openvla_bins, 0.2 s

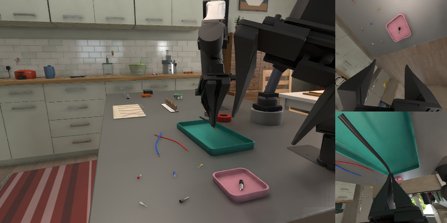R 117 26 518, -1 93 -38, 100 0 -2, 3. L 126 14 261, -44 90 5, 81 42 -41, 75. Camera 205, -2 -97 -23

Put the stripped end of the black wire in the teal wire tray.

131 131 128 127 127 128 0 128 128 128 128 128 128 255
